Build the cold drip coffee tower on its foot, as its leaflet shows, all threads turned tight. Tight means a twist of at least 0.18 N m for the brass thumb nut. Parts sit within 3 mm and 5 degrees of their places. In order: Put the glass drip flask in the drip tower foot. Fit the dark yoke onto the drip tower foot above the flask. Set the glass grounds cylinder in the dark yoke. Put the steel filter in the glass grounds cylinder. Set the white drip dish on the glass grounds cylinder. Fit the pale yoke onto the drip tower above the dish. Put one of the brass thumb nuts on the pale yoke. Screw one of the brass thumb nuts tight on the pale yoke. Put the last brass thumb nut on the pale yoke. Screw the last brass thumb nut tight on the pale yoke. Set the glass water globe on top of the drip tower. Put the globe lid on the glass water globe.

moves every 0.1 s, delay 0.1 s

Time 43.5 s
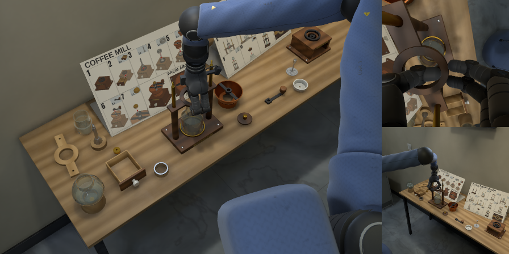C554 R502773471501600496530496405011t500481657i515514660m485514660e597646445

Rt500491501i500509500m500510500
R500497499t500496501
R500490499
R499482499
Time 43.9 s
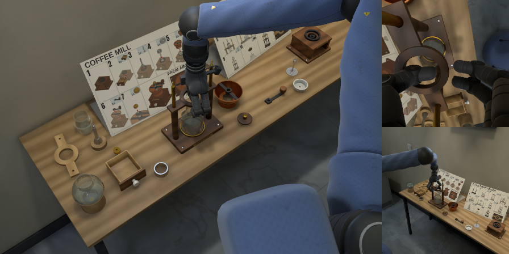C554 R502772471501600496530496405026t500474658i515523660m485523659e598646444

R499473498
R499467498
R497462495502501501500e505484495
R495462493504501501500e507483494
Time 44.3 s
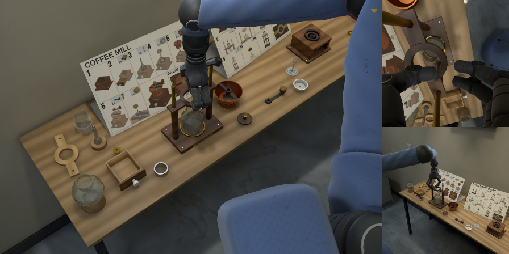C554 R502760471500600497529497404026t500475658i515523660m485523660e600640443

R495469493505501501500e506487495
R495479495504500501500
R497490496502500501500
R498496498
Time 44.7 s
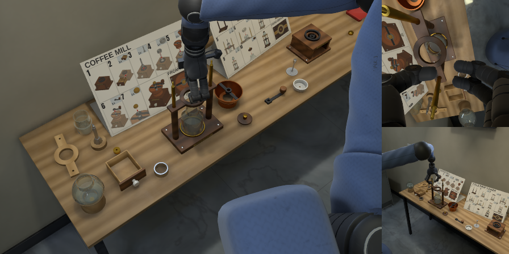C554 R500751469498600503529503404026t500475658i515523660m485523660e602636441

hold
hold
Rt500500501i500501501m500501501
Rt500493508i500508508m500508508
R500498498t500475517i500529518m500528518
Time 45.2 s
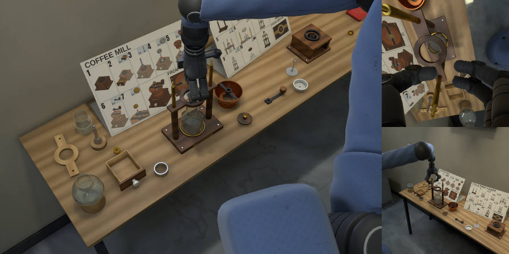C554 R500751469498600502529503404027t500474659i515524660m485524660e602636441

Rt500450519i500552518m500551518
Rt500445510i500556509m500556509
Rt500464502
Rt500480497i500518498m500519498
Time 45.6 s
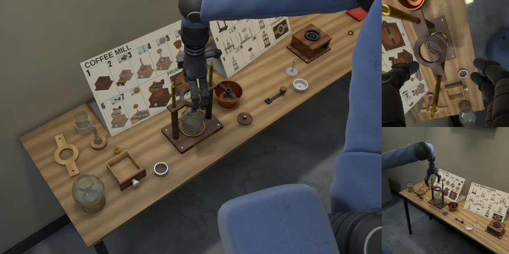C554 R500751469498600502529503404136t500421679i515580680m485580680e602636441

Ri500506499m500506499
hold
R499498498t500504500i500496500m500496500
R492499497501500500500t500512500i500488500m500488500
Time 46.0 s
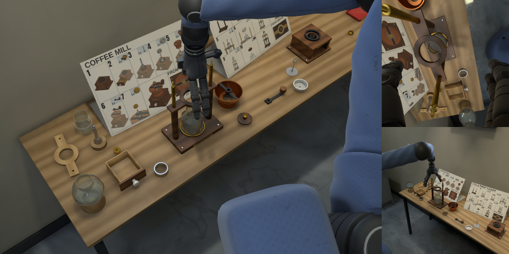C554 R500751469498600502529503404152t500409677i515590678m485591678e602636441

R483499496502501501500t500511500
R469500495505501503500t500510499i500490499m500490499
R458501493509502505500t500507499i500490499m500490499e477500505
R448502490514502509500t500506500i500489500m500489500e476502505
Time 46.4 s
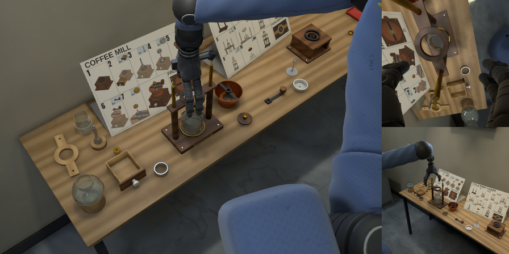C554 R493751468497600505528506404134t500421677i515578678m485578678e598636442

R444503490518503512500t500506500i500488500m500488500e479505505
R443505491520503516500t500506500i500488500m500488500e481509505
R443505492519503518500t500507500i500488500m500488500
R442507493517502519500t500508500i500488500m500488500
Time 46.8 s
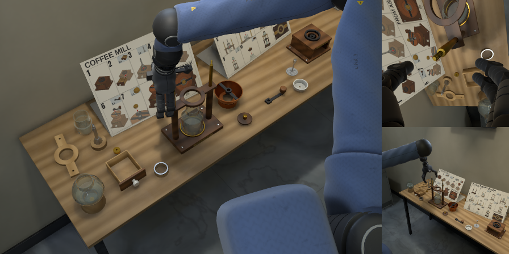C554 R470753466483594528521531407111t500429677i515563678m485563678e587636444

R440509495513502517500t500508500i500488500m500488500
R438512497507503513500t500509500i500495500m500495500e462521508
R435513499500502509500t500509500i500495500m500495500e453516505
R436513502492502502500t500510500
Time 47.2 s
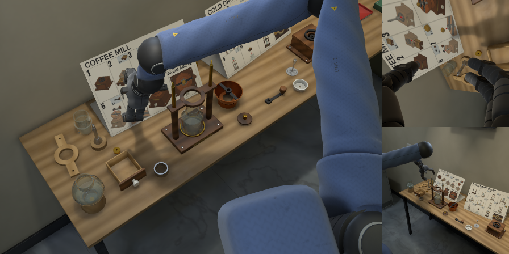C554 R445758465465582545509550414089t500439677i515550678m485550678e572643447

R439514504485502495500t500509500
R444514505483502490500t500505500i500493500m500493500e431519495
R451515506483502488500i500499500m500499500
R459516507484503487500t500507499i500495499m500495499
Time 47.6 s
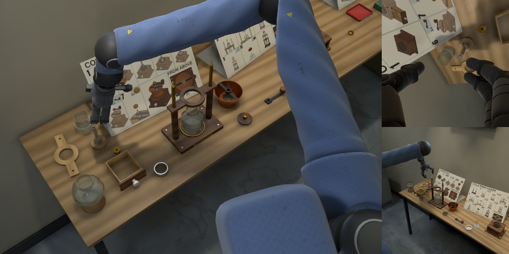C554 R420764466471591531508534406075t500449677i515547678m485547678e546648445

R465516509486503488500t500501500i500503500m500502500
R468518509488502489500
R474521514490502490500t500498500
R481523518493502491500m500502500e434524471
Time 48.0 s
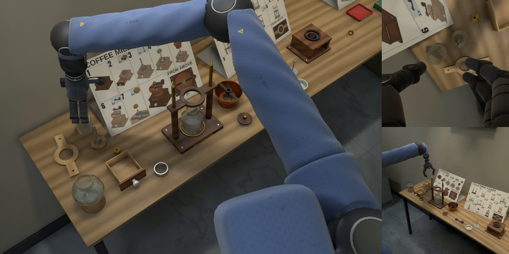C554 R405772470489599510508511401071t500452677i515546678m485546678e516655438

R488524522495501493500e437522468
R493518519497501496500e452520473
R497511515499501498500
R501504508
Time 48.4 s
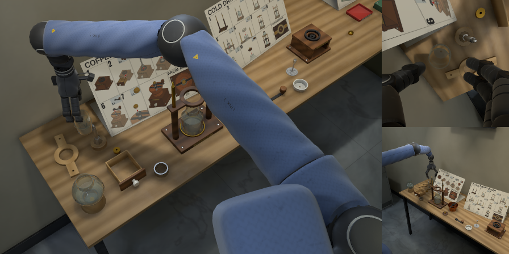C554 R398783478499600500507500400074t500451676i515547678m485547678e491665426

hold
hold
R500499498
R500501498
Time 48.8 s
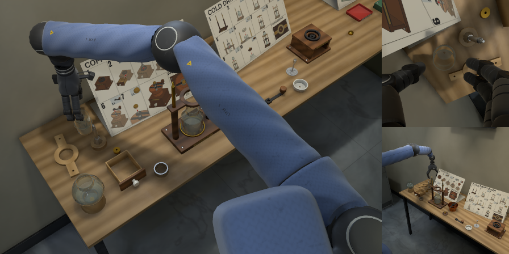C554 R398783480500600500507500400074t500451676i515547678m485547678e491665425

R500506496500500499500
R499513494
R498523495
R497530497
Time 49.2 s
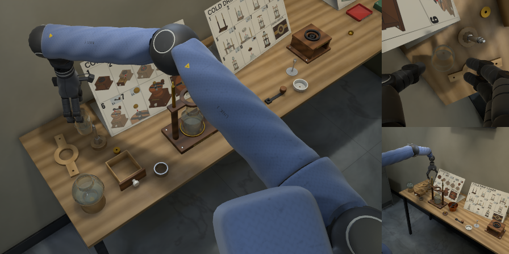C554 R398787479500600500507500400074t500451676i515547678m485548678e490667425

R497530499
R497523500
R499516501
R499510500
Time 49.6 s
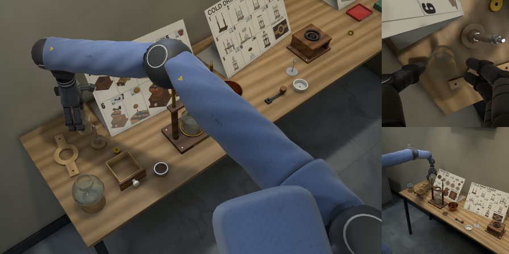C554 R397799479501600500507500400074t500451676i515548678m485548678e486677422

R500504499
hold
hold
R501499498
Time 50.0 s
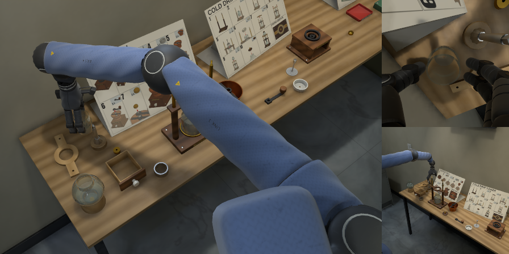C554 R396802480501600500507500400074t500451676i515548678m485548678e485679421

hold
hold
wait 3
Rt500505500i500495500m500495500
R501499498
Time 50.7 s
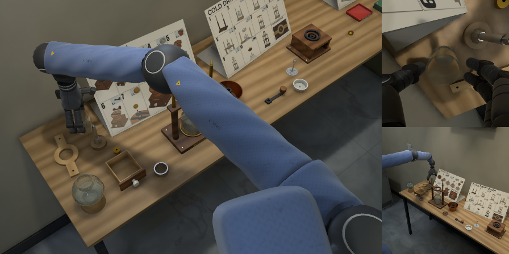C554 R396802480500600500507500400072t500452676i515547678m485547678e485679421

Rt500505500i500495500m500495500
Rt500505500i500495500m500495500
Rt500505500i500495500m500495500
Rt500505500i500495500m500495500
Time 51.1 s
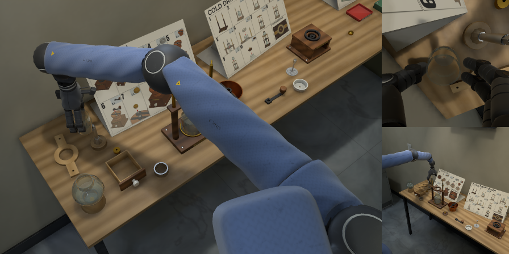C554 R396802480500600500507500400060t500458677i515541678m485541678e485679421

Rt500499500i500495500m500495500
Ri500495500m500495500
Ri500495500m500495500
Ri500495500m500495500
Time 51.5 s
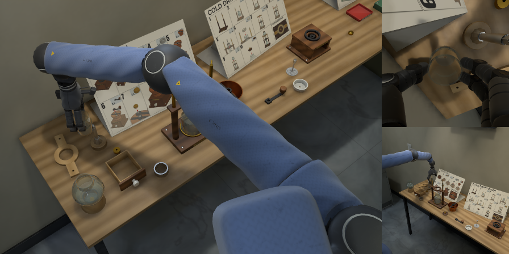C554 R396802480500600500507500400055t500458677i515536678m485536678e485679421

Ri500500499m500495500
Ri500501500m500495500
Rm500495500
Rm500495500
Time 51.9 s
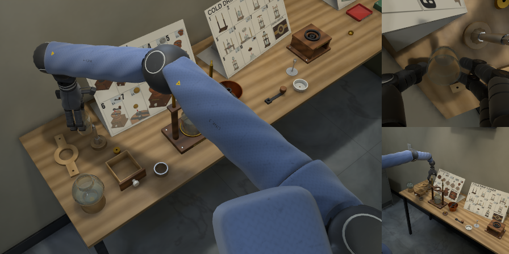C554 R396802480500600500507500400052t500457677i515535678m485530678e485679421

Rt500504499i500497499m500498499
Rt500510498i500493498m500495498
Rt500515497i500489497m500491497
Rt500515497i500490498m500489497
R501498498i500489498m500488497
Rt500514497i500488498
